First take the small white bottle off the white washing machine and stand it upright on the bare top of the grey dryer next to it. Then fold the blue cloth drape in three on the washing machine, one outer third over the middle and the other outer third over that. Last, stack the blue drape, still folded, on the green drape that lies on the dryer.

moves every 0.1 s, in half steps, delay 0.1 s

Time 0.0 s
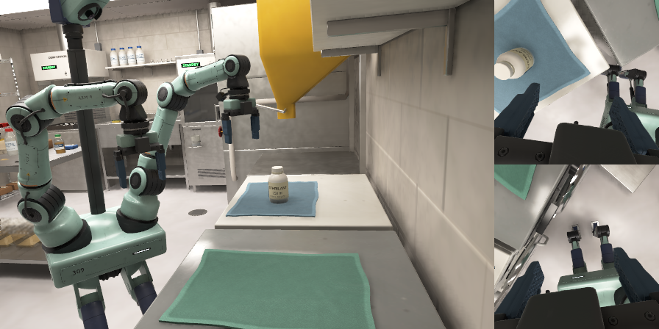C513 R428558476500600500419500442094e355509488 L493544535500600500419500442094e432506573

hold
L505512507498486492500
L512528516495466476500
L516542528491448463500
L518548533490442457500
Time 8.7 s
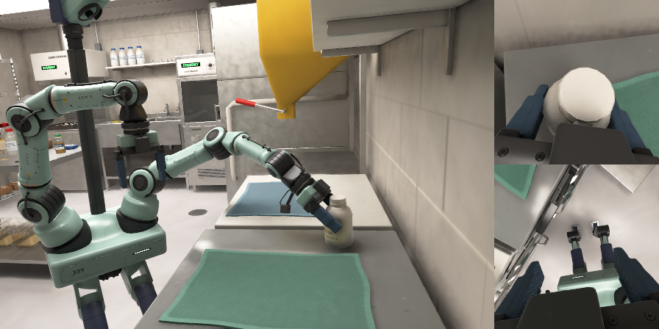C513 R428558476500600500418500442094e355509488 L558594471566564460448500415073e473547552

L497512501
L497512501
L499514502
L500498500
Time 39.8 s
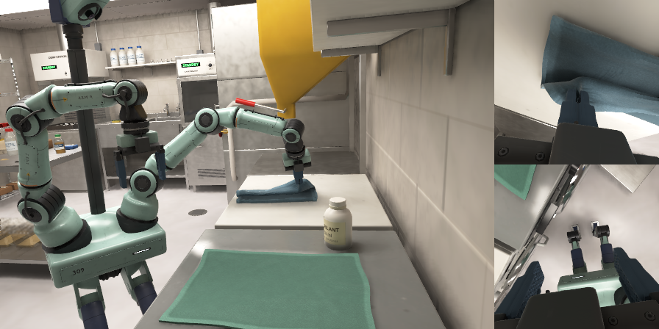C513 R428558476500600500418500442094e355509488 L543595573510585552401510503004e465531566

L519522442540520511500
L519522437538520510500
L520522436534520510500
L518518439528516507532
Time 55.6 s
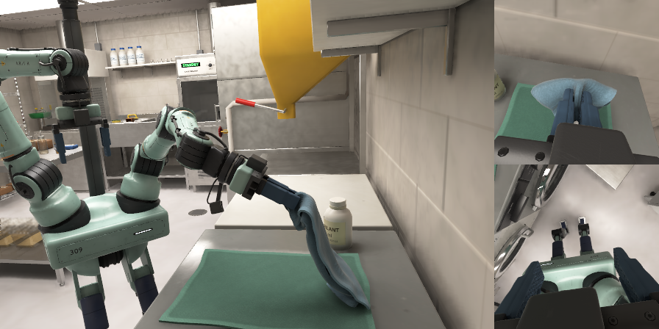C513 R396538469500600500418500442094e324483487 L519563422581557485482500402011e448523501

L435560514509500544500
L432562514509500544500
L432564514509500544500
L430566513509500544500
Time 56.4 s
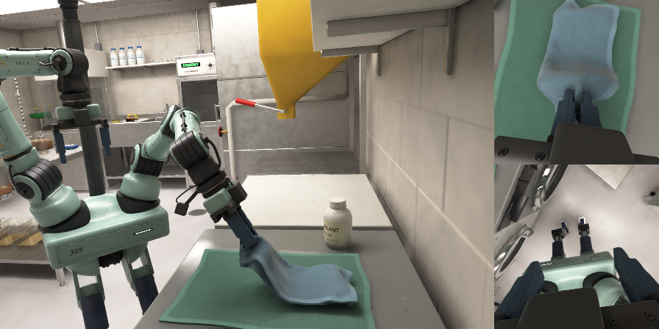C513 R396538469500600500418500442094e324483487 L496584426543590492482500402011e452525503

L426572513509500544500
L438568513506500533500
L450562511505500524500
L467554506
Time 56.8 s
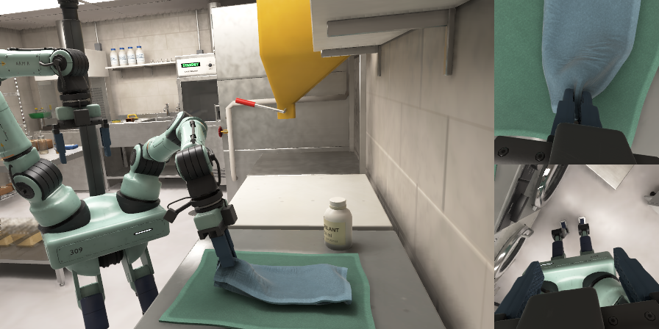C513 R396538469500600500418500442094e324483487 L483597428520598496482500402011e455530503

L476550505
L487534502
hold
L497506501
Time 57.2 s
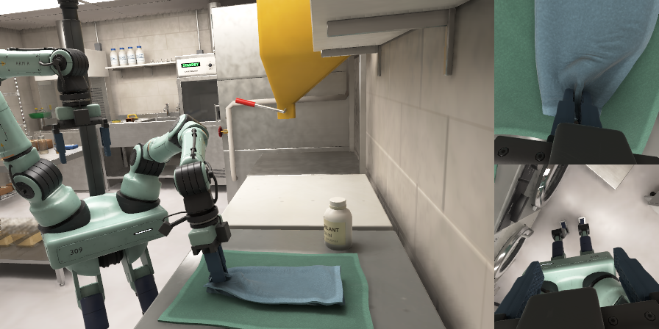C513 R396538469500600500418500442094e324483487 L479604429517598497482500402011e455531503

hold
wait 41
L500500500500500500500
hold
hold
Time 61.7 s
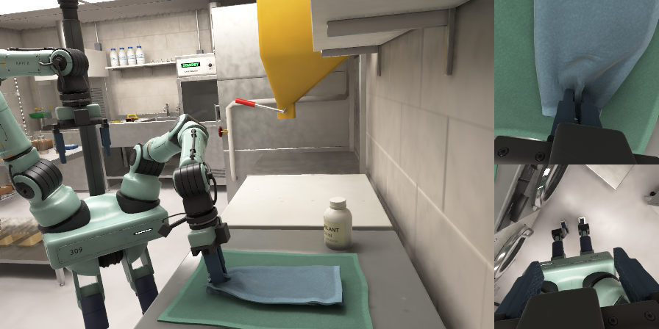C513 R396538469500600500418500442094e324483487 L479604429517598497482500402011e455530503

hold
hold
L500500500
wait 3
L500502500500500500510
L500506500502500501505
L500508500
hold
hold
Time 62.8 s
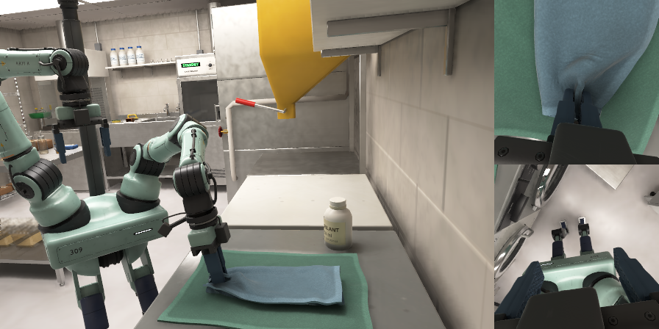C513 R396538469500600500418500442094e324483487 L479604429517598497482500402016e455531503

hold
L500504500500500500515
hold
hold
L500502500
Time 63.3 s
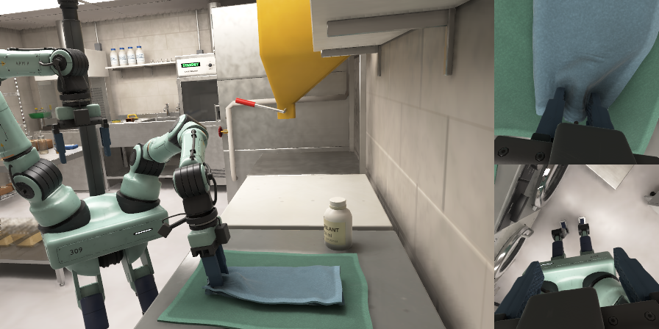C513 R396538469500600500418500442094e324483487 L479605429517598497482500402031e455531503

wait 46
L500502500500500500515
hold
hold
hold
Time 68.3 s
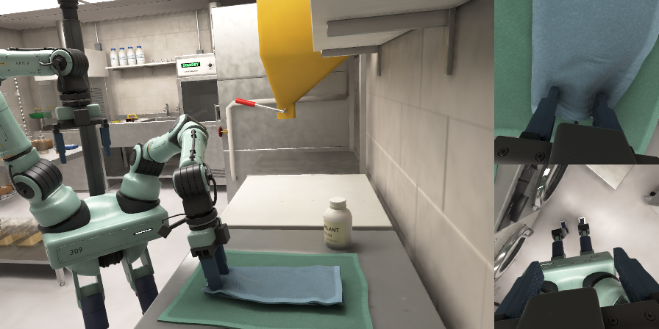C513 R396538469500600500418500442094e324483487 L479605429517598497482500402046e455531503

L502502501500500500516
hold
hold
hold
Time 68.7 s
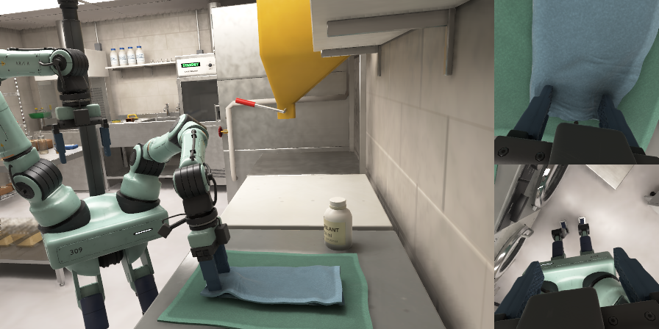C513 R396538469500600500418500442094e324483487 L479605429517598497482500402062e456531503

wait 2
L502490501
L502464505
L503434515
L501410526
L502400538
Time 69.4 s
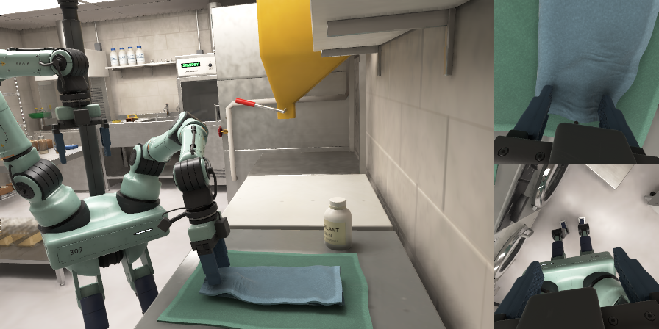C513 R396538469500600500418500442094e324483487 L479598431517598497482500402062e455525506

L499400546
L499408550
L498424545
L497444533
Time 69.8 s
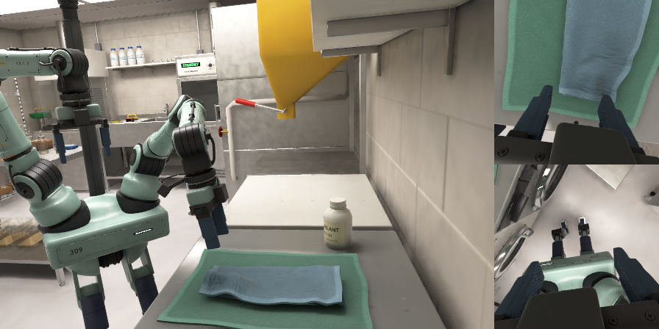C513 R396538469500600500418500442094e324483487 L479580439517598497482500402062e455514515

L499470518
hold
hold
L500500500
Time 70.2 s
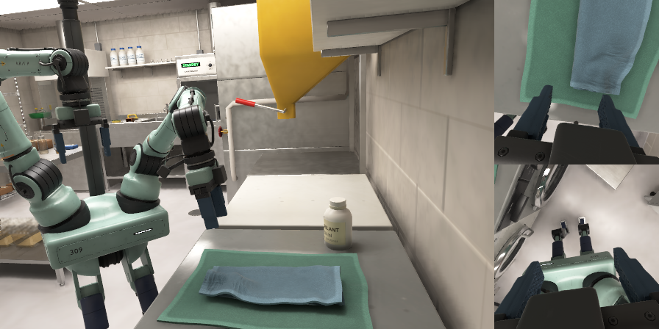C513 R396538469500600500418500442094e324483487 L479575442517598497482500402062e455511517

hold
hold
hold
hold
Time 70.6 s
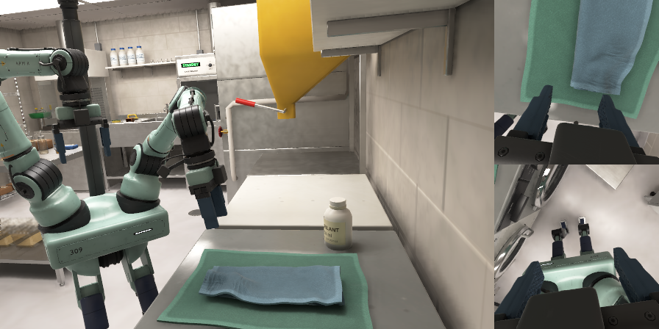C513 R396538469500600500418500442094e324483487 L479575442517598497482500402062e455511517

hold
hold
hold
hold
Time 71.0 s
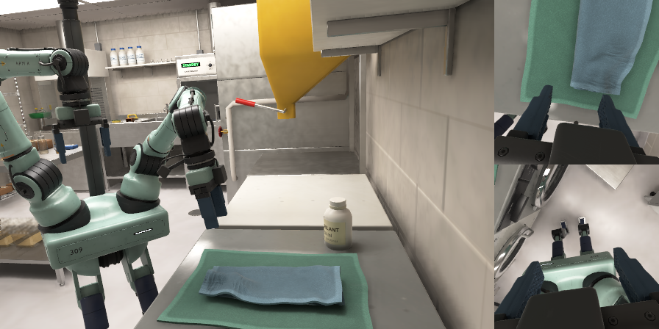C513 R396538469500600500418500442094e324483487 L479575442517598497482500402062e455511517

done
